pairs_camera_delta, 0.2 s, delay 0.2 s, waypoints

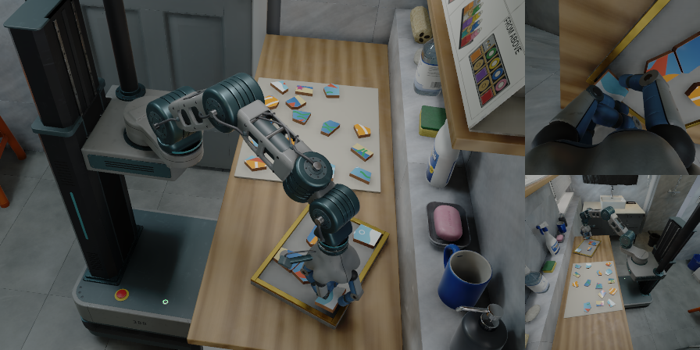R 147 254 1148, 6 74 67, 56 -58 59, 0, tips 0 22 127, 28 0 159, 0 -18 94, -28 0 159. Base. Camera 1047, 2 -71 -71

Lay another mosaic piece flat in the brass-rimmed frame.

position x=+1 y=+9 z=+10 rotation rx=+0.1 ry=+0.0 rz=+0.3 thumb thumb_x=+0 thumb_y=+6 thumb_z=-6 index index_x=-12 index_y=+0 index_z=-4 middle middle_x=+0 middle_y=-5 middle_z=-1 ring ring_x=+12 ring_y=+0 ring_z=-4 | base forward=+0 left=+0 turn_left=+0.0
